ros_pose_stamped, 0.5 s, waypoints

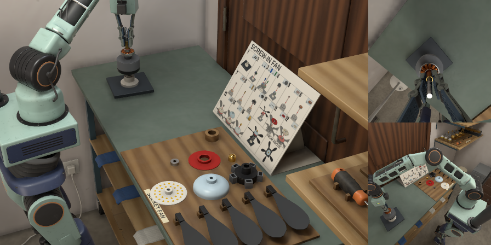R 488 412 203, 0 -1 -100, 79 -61 0, 15. Base. Camera -299 -1432 1122, 41 73 -54, 87 -49 -1
pose: {position: {x: 0.4876, y: 0.4123, z: 0.2028}, orientation: {x: 0.898, y: 0.441, z: -0.001, w: 0.003}}
gripper: {position: 0.0147}
base: {forward: 0.0000, left: 0.0000, turn_left: 0.000}

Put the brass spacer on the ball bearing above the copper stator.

pose: {position: {x: 0.4876, y: 0.4123, z: 0.2028}, orientation: {x: 0.898, y: 0.440, z: -0.001, w: 0.002}}
gripper: {position: 0.0479}
base: {forward: 0.0008, left: -0.0009, turn_left: 0.000}
